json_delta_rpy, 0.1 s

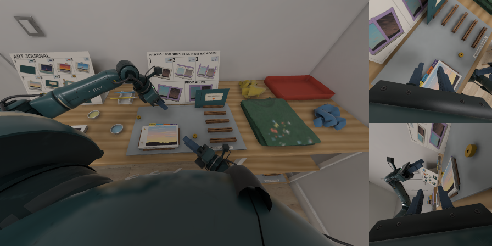R 354 120 98, 35 94 1, 23 -7 -97, 36. L 470 286 150, 36 -32 -88, -66 -75 1, 35. Base. Head 22 50. Camera 101 29 538, 60 24 -77, 38 -93 0

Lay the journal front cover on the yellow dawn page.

{"right": {"position": {"x": -1.8, "y": -4.1, "z": 8.0}, "rotation": {"roll": 2.8, "pitch": -2.5, "yaw": 0.6}}, "left": {"position": {"x": 15.7, "y": -6.2, "z": 5.4}, "rotation": {"roll": -0.4, "pitch": -0.3, "yaw": -4.0}, "grip": 0.25}}
